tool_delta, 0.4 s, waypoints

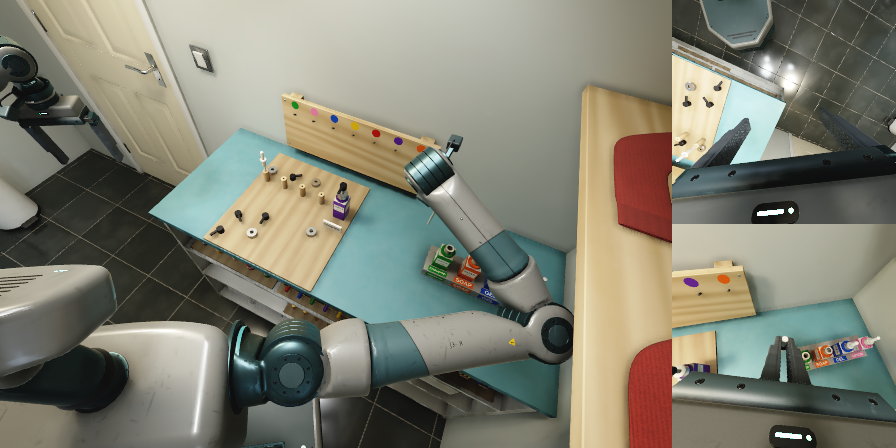R 298 593 496, 44 79 42, 69 0 -72, 10. L -635 587 602, 0 100 0, -99 0 -11, 128. Base. Camera 894, 3 82 57, 100 -4 0

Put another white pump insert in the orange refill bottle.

R516667552493500508497 L500500500500500500500 B500500500
